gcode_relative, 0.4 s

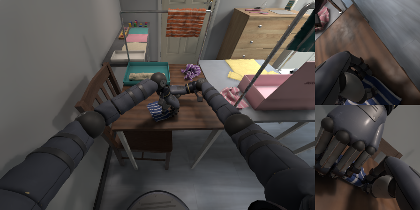R 644 -99 800, 3 50 -86, 6 86 50, 0, tips 13 43 125, 21 51 126, 2 51 126, -12 46 122, -27 49 109. L 541 -92 806, 1 25 -97, 6 97 25, 28, tips 16 -23 125, 21 -66 125, 5 -66 125, -12 -66 122, -27 -68 109. Base. Head -4 48. Camera 129 -6 1345, 67 -5 -74, -7 -100 0

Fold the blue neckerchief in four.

T2 G91 G1 X-4.0 Y-1.4 Z4.6 A-0.7 B0.1 C0.3 S39.1
T2 M100 (thumb) 0.5 3.4 -0.8
T2 M100 (index) -0.4 -8.2 -0.2
T2 M100 (middle) -0.3 -7.9 -0.6
T2 M100 (ring) -0.1 -5.0 0.0
T2 M100 (little) 0.1 -4.7 0.0
